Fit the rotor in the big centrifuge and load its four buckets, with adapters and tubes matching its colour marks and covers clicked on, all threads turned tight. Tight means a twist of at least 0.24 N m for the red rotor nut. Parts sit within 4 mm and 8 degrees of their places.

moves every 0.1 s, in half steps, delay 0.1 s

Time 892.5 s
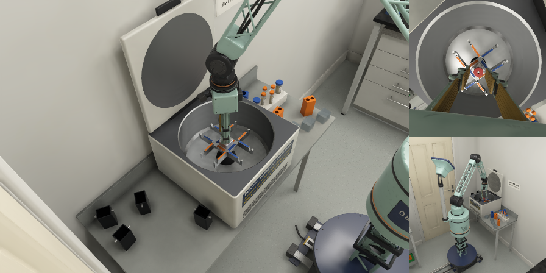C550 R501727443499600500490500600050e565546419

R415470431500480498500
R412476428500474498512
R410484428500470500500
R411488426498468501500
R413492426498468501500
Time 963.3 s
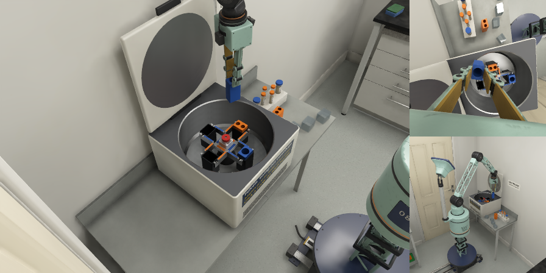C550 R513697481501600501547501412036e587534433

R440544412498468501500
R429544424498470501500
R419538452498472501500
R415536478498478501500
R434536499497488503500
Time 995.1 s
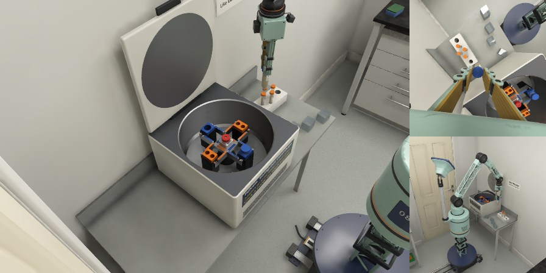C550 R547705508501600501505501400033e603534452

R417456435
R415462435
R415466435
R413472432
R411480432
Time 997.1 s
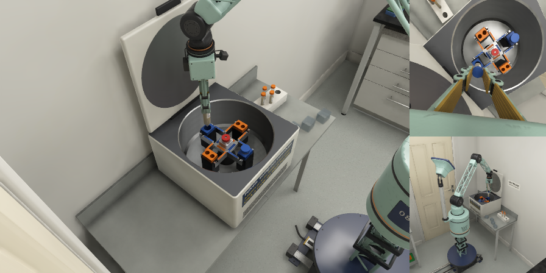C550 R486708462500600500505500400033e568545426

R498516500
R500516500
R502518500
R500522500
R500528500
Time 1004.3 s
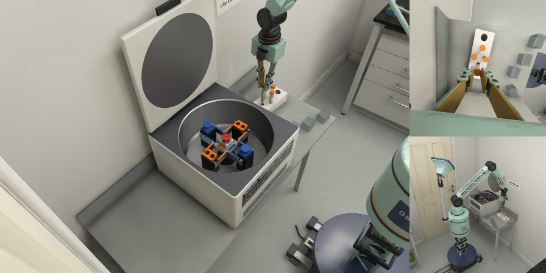C550 R552744530500600501574501433020e591562480

R475400449
R472404444
R469406439
R467410437
R466412435
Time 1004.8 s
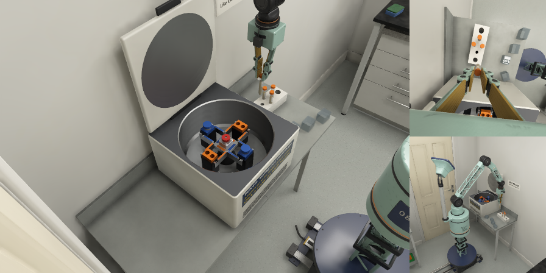C550 R545719516500600502574501433020e596544462

R463416430
R458422424
R453430419
R448444414
R443458409
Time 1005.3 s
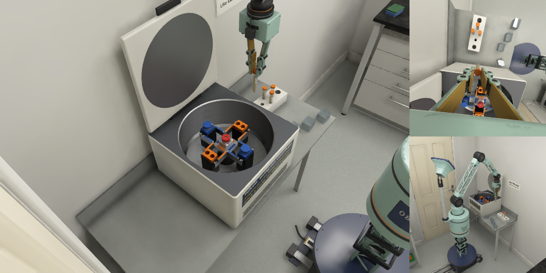C550 R535698497500600502574501433020e599532443

R440476404
R437492401
R434506403
R434514403
R436520403
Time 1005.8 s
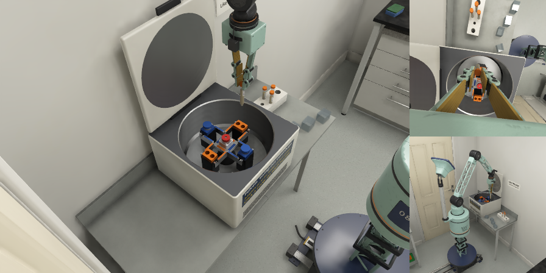C550 R518695470501600502574500433020e591529426

R437522401
R437520401
R437518401
R437516401
R439518401
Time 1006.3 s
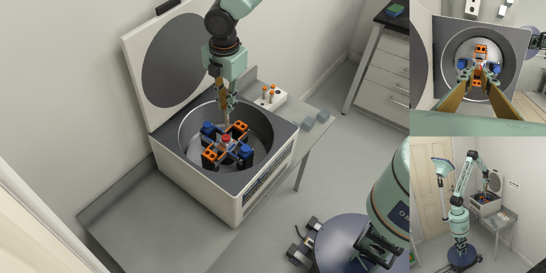C550 R504699447501600502574500433020e582531417

R442522404
R448526414
R461530438
R476532462
R488522483
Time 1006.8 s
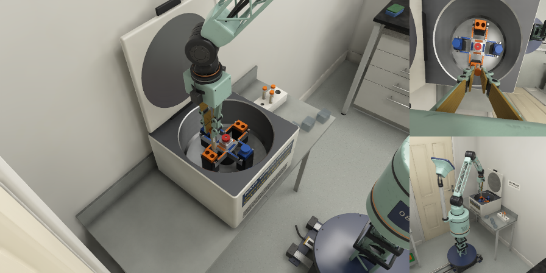C550 R491706426501600501574500433020e571537405

R497510495
hold
hold
R499506498
R499510498
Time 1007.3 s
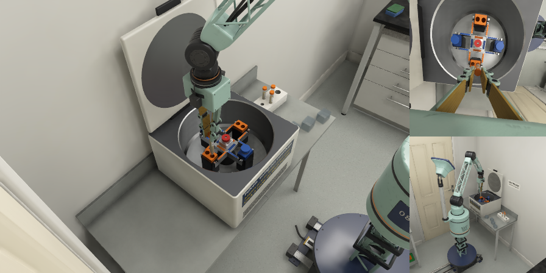C550 R491707426500600500574500433020e570538406

R498516500
R500516500
R500520500
R500522500
R500528500
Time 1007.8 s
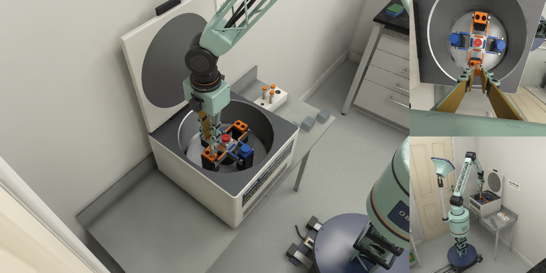C550 R491711425500600500574500433020e568539406

R500534500
R500548500
R500560500
R500564500
R500562500
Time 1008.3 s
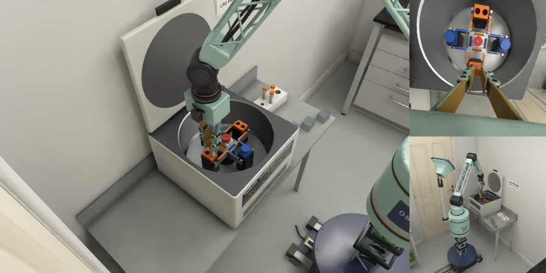C550 R491723425501600500574499433020e562545408

R500550500
R500538500
R502518500
hold
hold
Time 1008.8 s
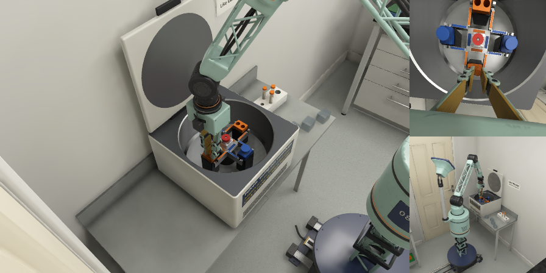C550 R491733425500600500574500433020e556551409

hold
R498504500500498500515
hold
R500504500500500500500
hold
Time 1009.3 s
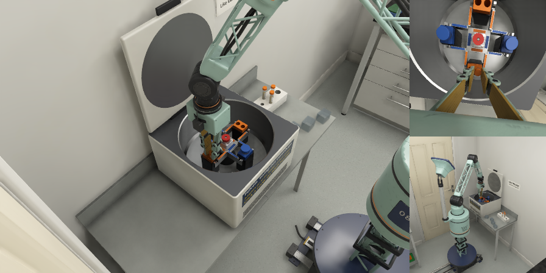C550 R491733425500600500575500433034e556551409

R500500500
hold
hold
hold
R501474502
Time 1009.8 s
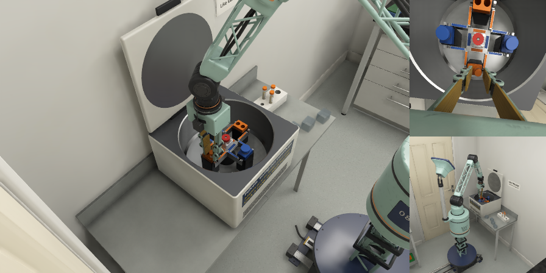C550 R491733425500600500575500433035e556552409

R506450510
R525446541
R546464574
R558480594
R562484597500500500505
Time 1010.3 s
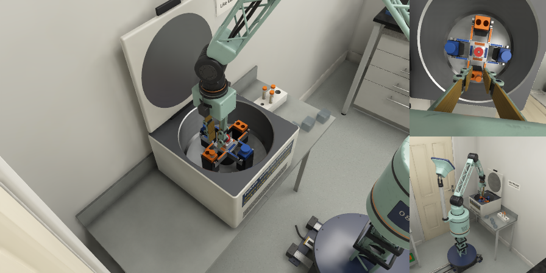C550 R497724436500600500575500433035e563545413

R560490596
R561492599
R564492597
R562494597
R562494597
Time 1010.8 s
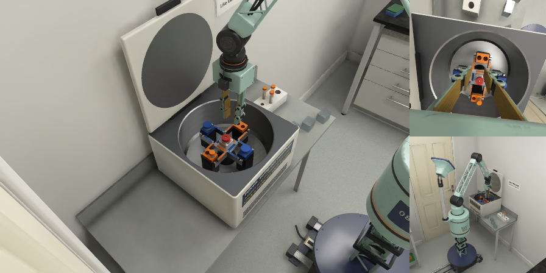C550 R513721461499600499575501433040e574541428

R562494597
R564496595
R564500595
R564506595
R564512595
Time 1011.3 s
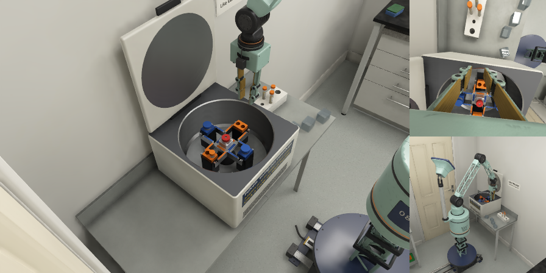C550 R529720486499600499575500433040e585540443

R562522595
R562528595
R561532592
R559534592
R559538592
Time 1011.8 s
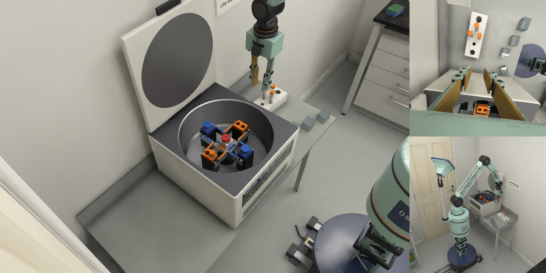C550 R545726510499600499575500433040e592544460

R557540591
R559542592
R555546589
R552550584
R544550574
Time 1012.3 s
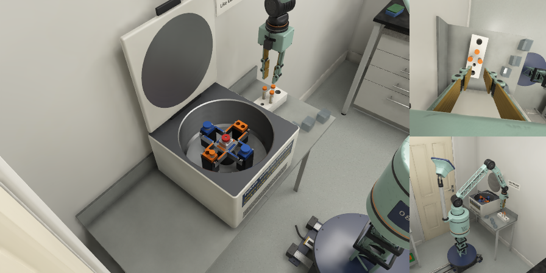C550 R561738536499600499575500433040e600556481

R533546553
R519540533
R509524514
hold
hold
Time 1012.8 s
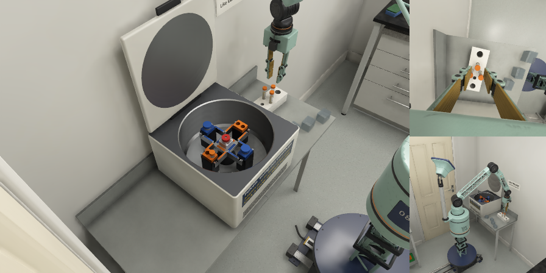C550 R566746544499600499575500433040e602563489

hold
R500502500
hold
R500512500
R500534500
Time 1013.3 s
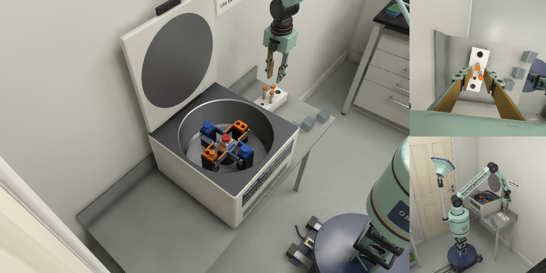C550 R566746544500600500575500433040e601563488

R500550502
R500554502
R500546500500502500500
R500538500
R498524500
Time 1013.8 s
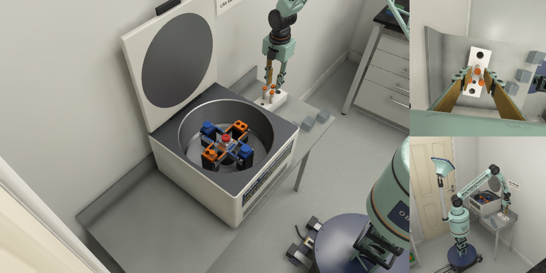C550 R566758544500600500574500433040e598571493

R500510500
R500502500
hold
R500500500500500500460
hold
hold
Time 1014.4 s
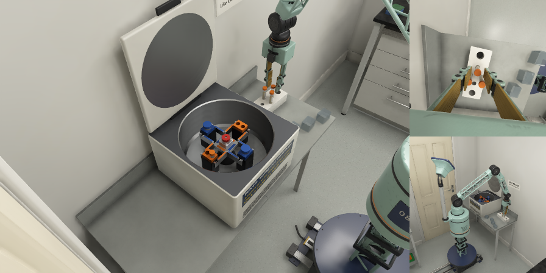C550 R566760544500600500574500433040e597573495

hold
hold
hold
hold
hold
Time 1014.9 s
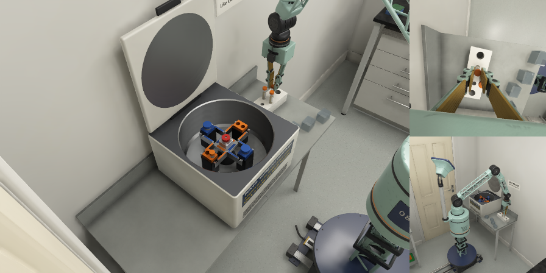C550 R566760544500600500574500433020e597573495

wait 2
R500476500
R500450500
R500424498
R501414496
R508400485
R510392474
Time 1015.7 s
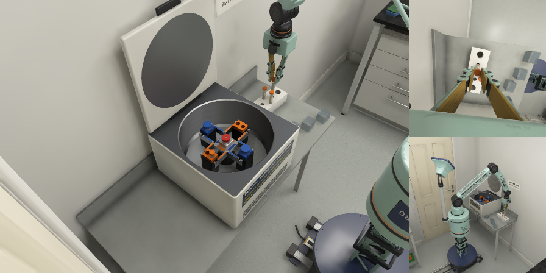C550 R566747544499600501574501433020e601563488

R509392461
R503396451
R493402441
R483406432
R468418425
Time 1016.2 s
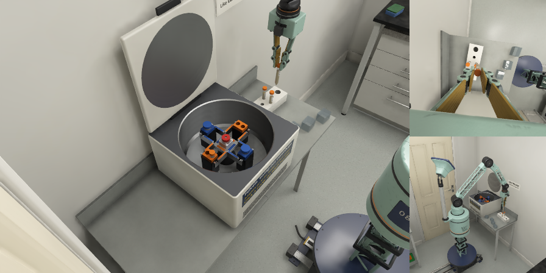C550 R567719533499600501574502433020e609542471

R459428419
R449442412
R443452409
R437462407
R434468406
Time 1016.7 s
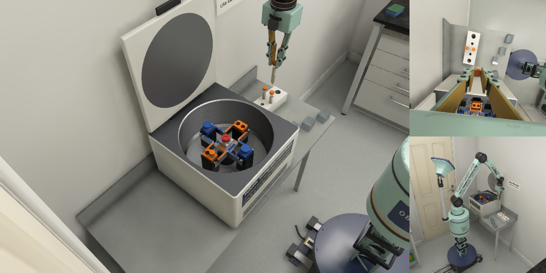C550 R557701512500600502574501433020e609530450

R432476406
R430482406
R430490406
R430496404
R431506402
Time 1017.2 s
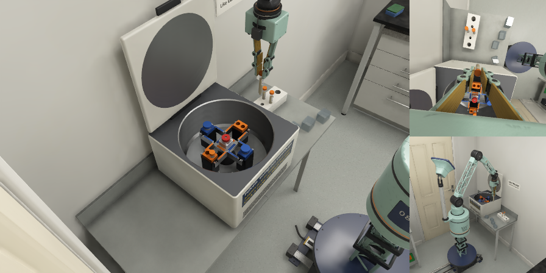C550 R540695488501600501574500433020e603526435

R434516403
R443536411
R452550423
R469554448
R484546472
